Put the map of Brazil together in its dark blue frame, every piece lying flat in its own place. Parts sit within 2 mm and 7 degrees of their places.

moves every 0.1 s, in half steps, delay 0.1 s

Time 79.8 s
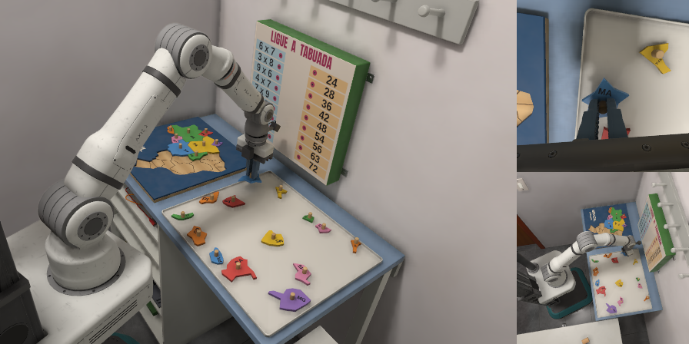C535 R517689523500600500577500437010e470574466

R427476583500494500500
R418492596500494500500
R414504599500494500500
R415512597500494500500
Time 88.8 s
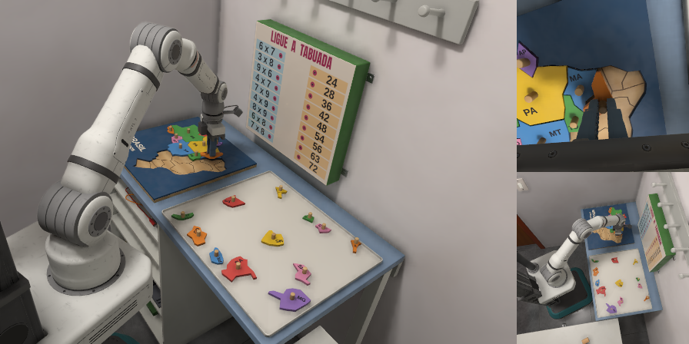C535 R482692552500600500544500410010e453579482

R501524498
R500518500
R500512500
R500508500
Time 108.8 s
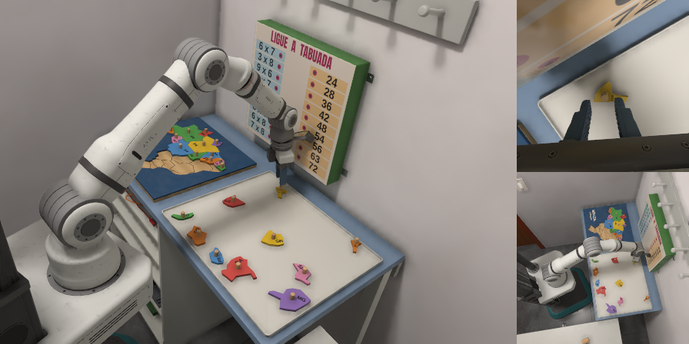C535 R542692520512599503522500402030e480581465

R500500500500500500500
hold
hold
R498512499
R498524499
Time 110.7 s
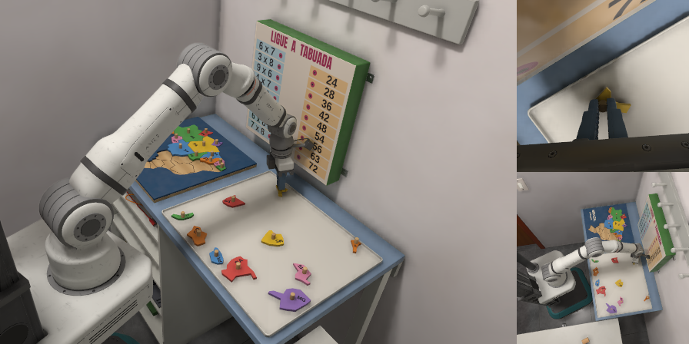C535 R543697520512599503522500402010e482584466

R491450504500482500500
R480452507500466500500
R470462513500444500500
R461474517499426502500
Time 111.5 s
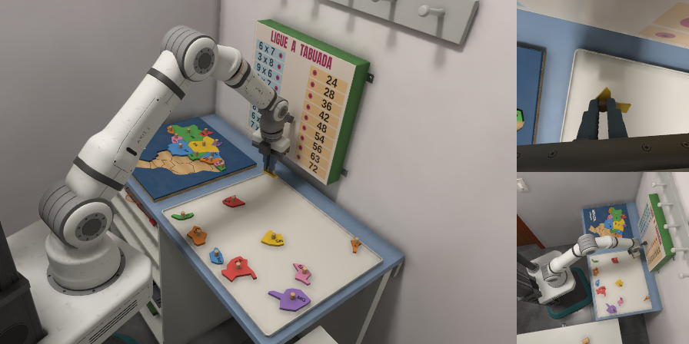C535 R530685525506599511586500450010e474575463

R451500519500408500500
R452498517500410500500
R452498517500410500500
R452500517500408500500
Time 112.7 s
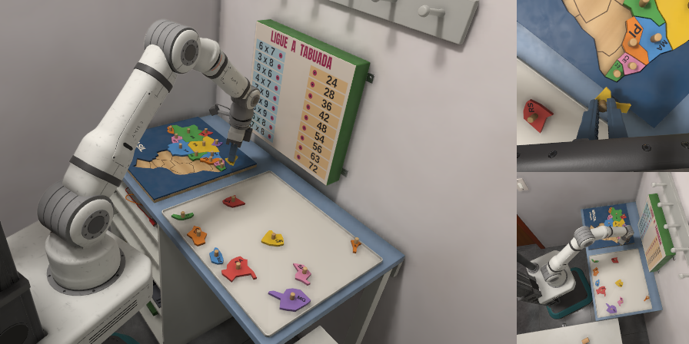C535 R499685536488599501507500600010e464574471

R456512515499412502500
R459516512499416502500
R468516512502432501500
R476516510502452501500
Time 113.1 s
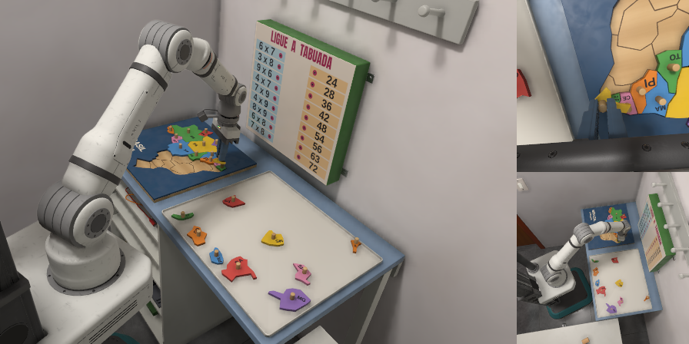C535 R490688539489599493446500584010e460576475

R486512504500474500500
R495510502500488500500
hold
hold
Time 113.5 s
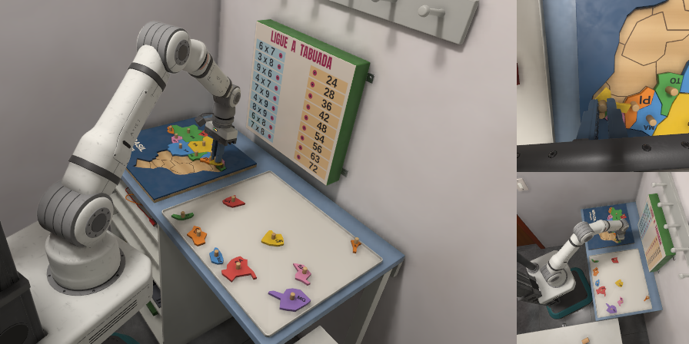C535 R487690540490599492432499573010e458577478

hold
R500506500
R501514498
R499522497
R498526499
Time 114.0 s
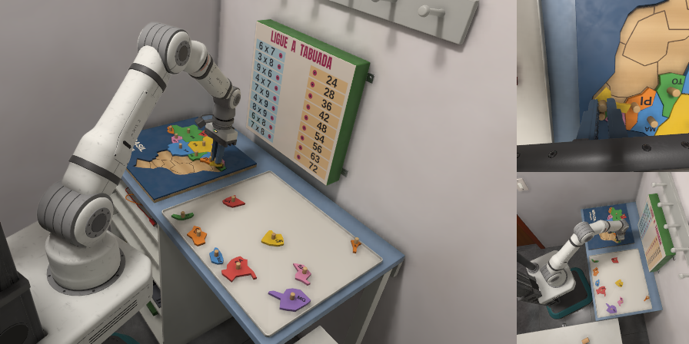C535 R487692540490599492432499573010e458578478

R500524500
R500520500
R500512500
R498508499
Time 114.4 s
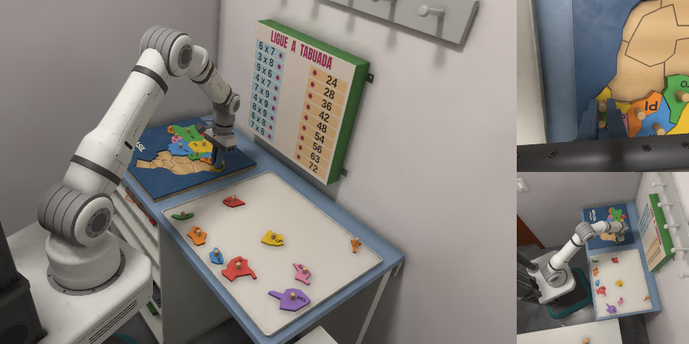C535 R487697540490599492432499574010e459581480

R500504500
hold
hold
R500502500500500500510
R500502500500500500509
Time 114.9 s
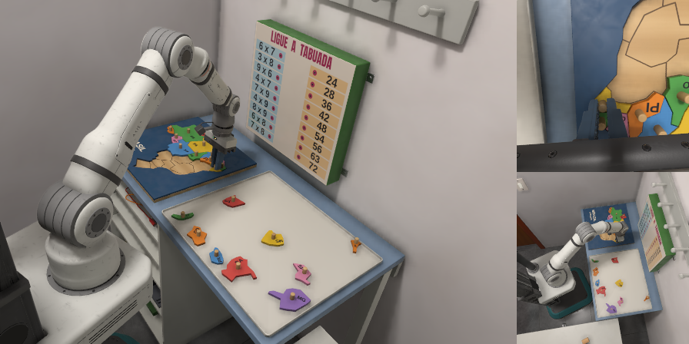C535 R487698540490599492432499574010e460581480

hold
hold
hold
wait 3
R500492500
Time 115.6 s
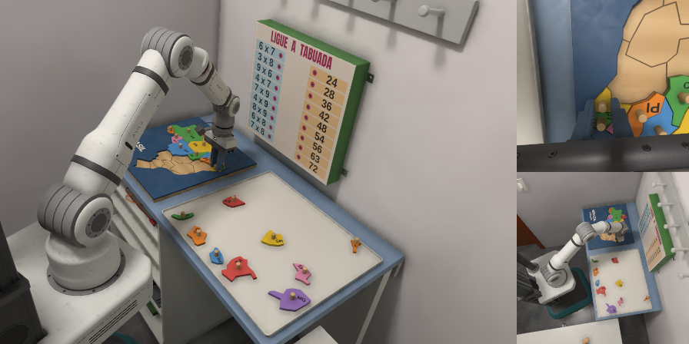C535 R487698540490599492432499574019e460581480

R500484500
R499474497
R502466492500502500500
R505462473500506500500
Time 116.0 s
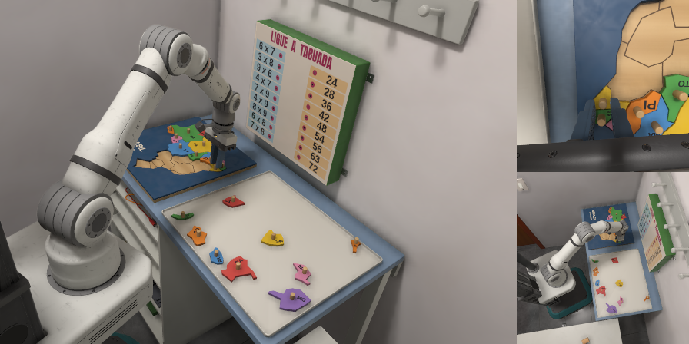C535 R487694540490599492432499574019e459580479

R509462450501512498511
R517470418502518496500
R522480393502524496500
R525490379501528498500
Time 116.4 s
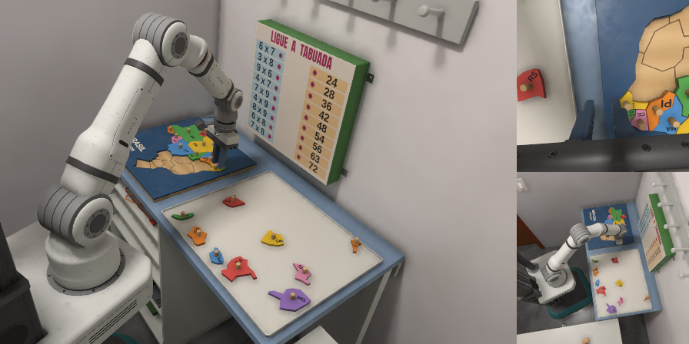C535 R490687526491599494440499580026e458571470

R525494375502530496500
R526498373502530496500
R527498371500530496500
R527500371500530496500
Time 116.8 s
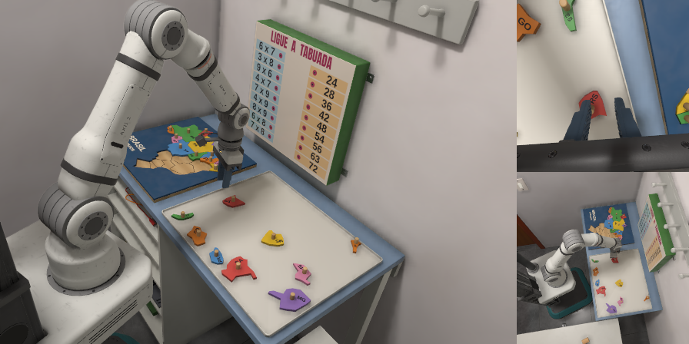C535 R496686500493600498460499591030e459561454

R526500373500530496500
R526500373500530496500
R526500373499530497500
R529502372497530496500
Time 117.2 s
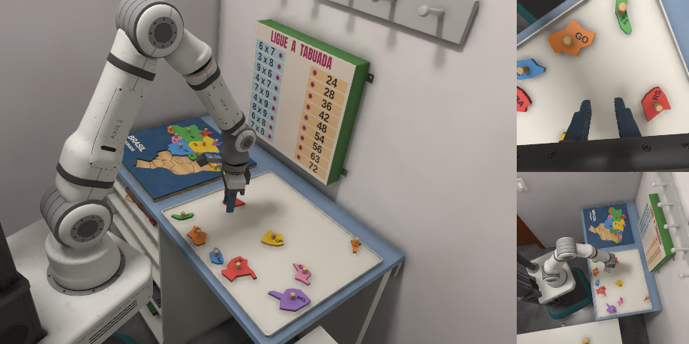C535 R502686472495600500481499598030e459555439

R529506372498528495500
R527514376498528495500
R526518382497528496500
R522520405497522496500
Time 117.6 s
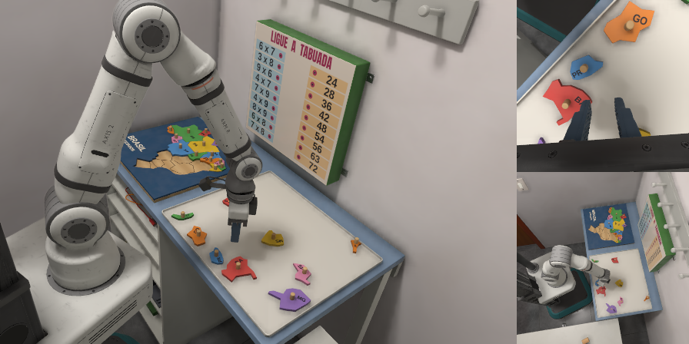C535 R507689445498600501503499600030e460552427

R517520432499516497500
R509516462
R504510484498504499500
R502506496
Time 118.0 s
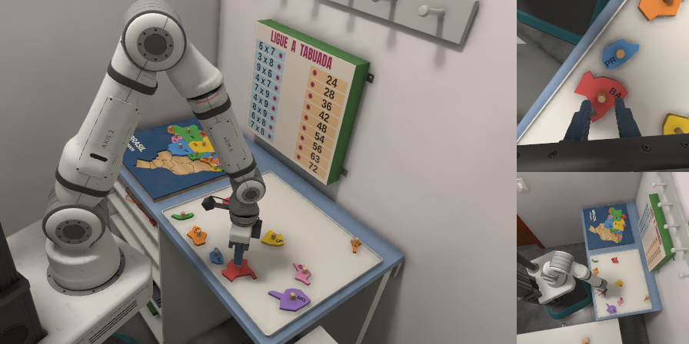C535 R510692432500600501513499599030e464553421

hold
hold
R500498500
R500500500
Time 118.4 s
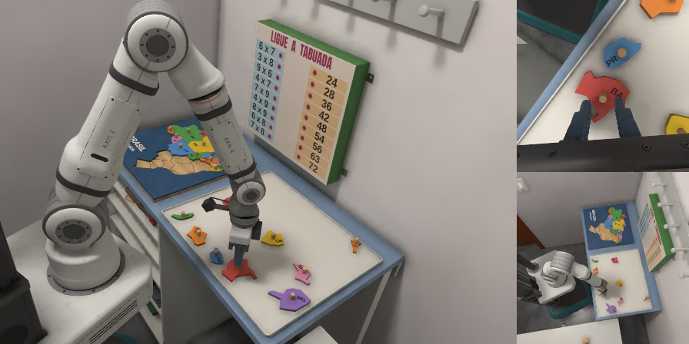C535 R510693432500600500514500599030e465554421

R500512500
R500524500
R500530500
R500532500500500500470
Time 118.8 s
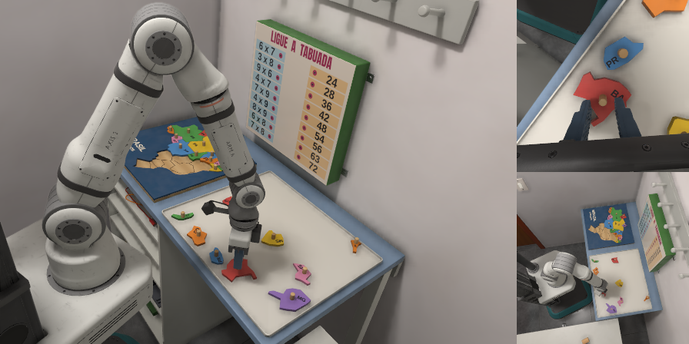C535 R510696432500600500514500599030e467555422

R500522500
R500510500
hold
hold
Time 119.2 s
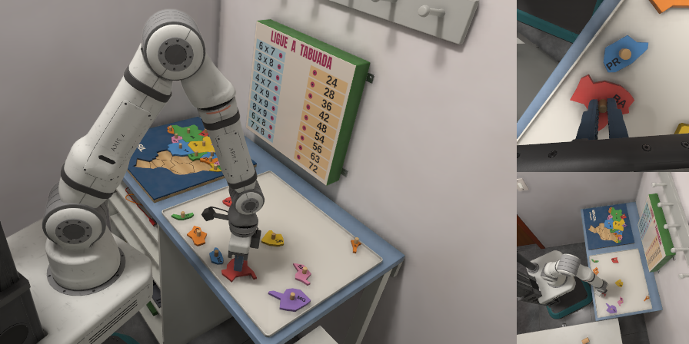C535 R511700432500600500514500599011e472557423

hold
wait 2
R500492500
R500482500
R499466502
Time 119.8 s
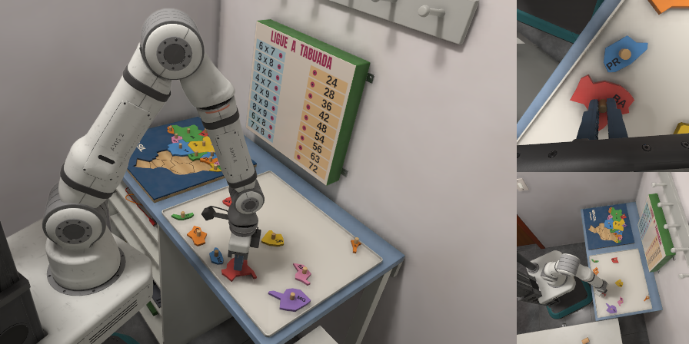C535 R511699432500600500514500599010e471557423

R499454506500502500500
R492450523500510500500
R484452546500520500500
R475462575500530500500
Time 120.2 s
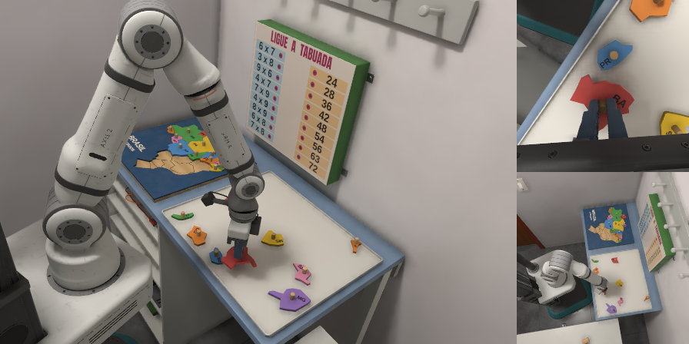C535 R509689436500600500519500598010e463553422

R470474597500540500500
R466488612500546500500
R464496617502550501500
R462500616502550501500
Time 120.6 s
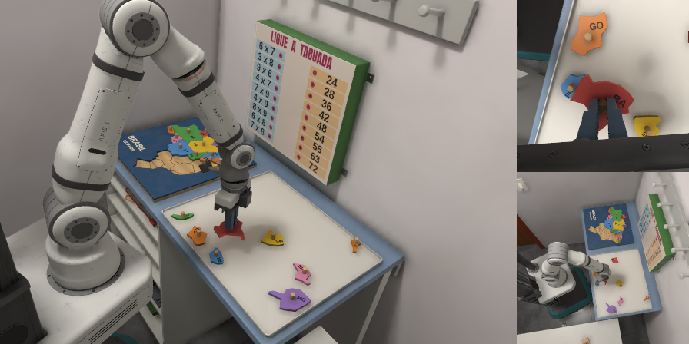C535 R502685457501600499547500588010e455551428

R464502617502550501500
R463502619502550501500
R462502620502550501500
R461500618502550501500
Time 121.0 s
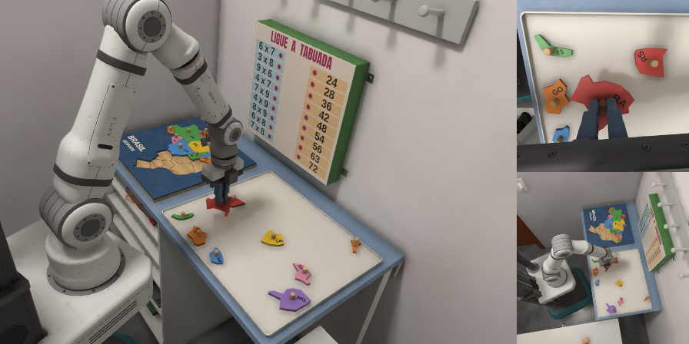C535 R494685482500600499576500565010e453553439

R463502619502550501500
R463502619502550501500
R463502619502550501500
R463504619502550501500
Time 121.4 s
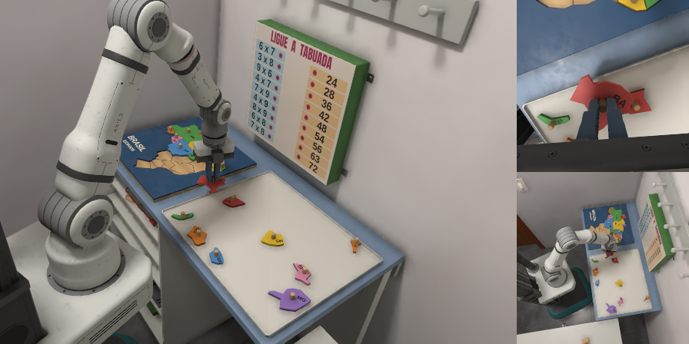C535 R486685507500600500594500533010e452557452

R463508619502550501500
R465514615500548500500
R466518609501546498500
R473518588503536499500
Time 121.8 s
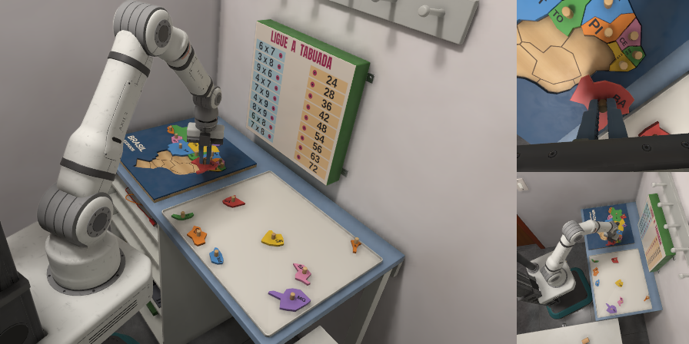C535 R478687532500600499600500498010e450565467

R480518562502526501500
R490514535502516501500
R496510516
hold
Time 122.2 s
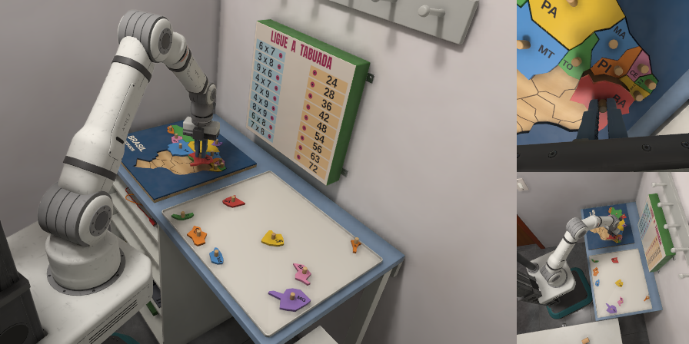C535 R474690544500600500598500481010e448572476

hold
R500508500
R500516500
R500522500
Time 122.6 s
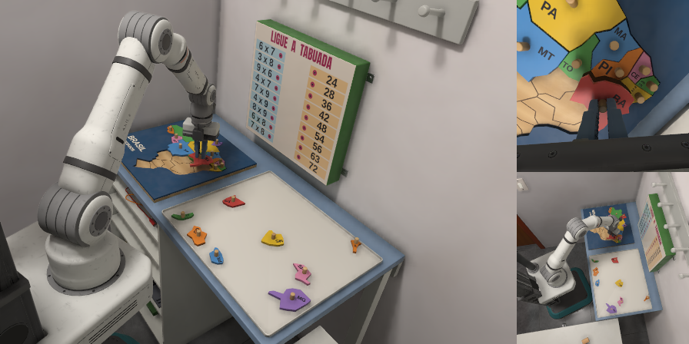C535 R474691544500600500598500481010e449573477

R500524500
R501522498
R501520498
R500514500
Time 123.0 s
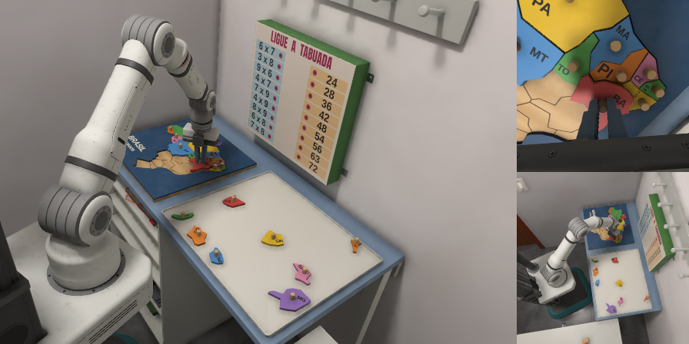C535 R474696544500600500598500481010e449575479

R498508499
hold
hold
R500502500
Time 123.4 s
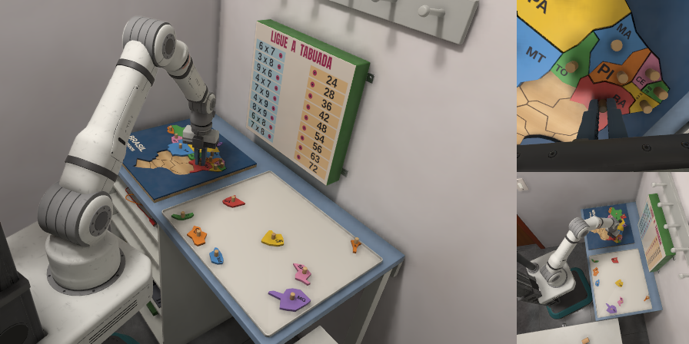C535 R474698544500600500598500481010e450576480

hold
R500502500500500500510
R500502500500500500509
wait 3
R500498500
hold
hold
R500492500
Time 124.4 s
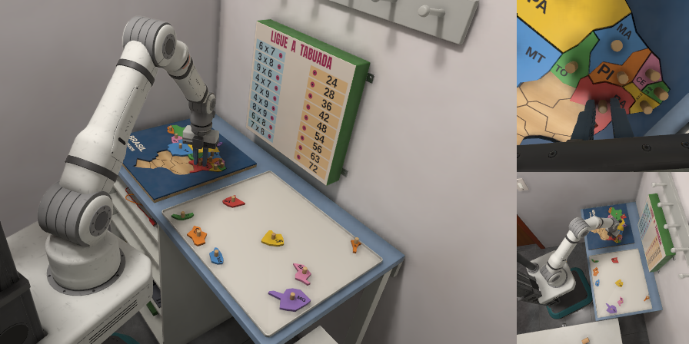C535 R474698544500600500598500481019e450576480

R500484500
R501474498
R502466492
R502462471500494500500
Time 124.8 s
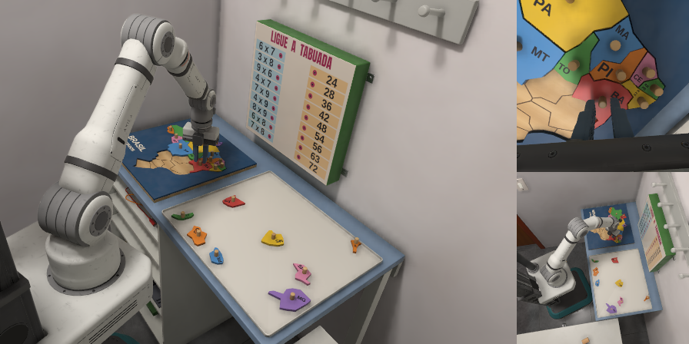C535 R474694544500600500598500481019e449574478

R504462447500486500511
R508470415500478500500
R510480389500472500500
R512490374500468500500
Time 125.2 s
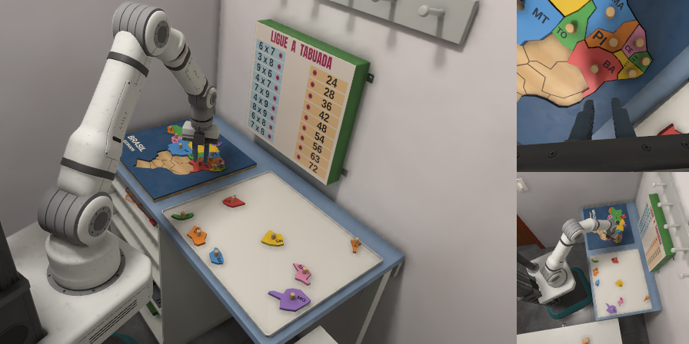C535 R475687530500600501600500493027e448566469

R511496367498466499500
R512500365498464499500
R512500365497464501500
R512502365497466501500
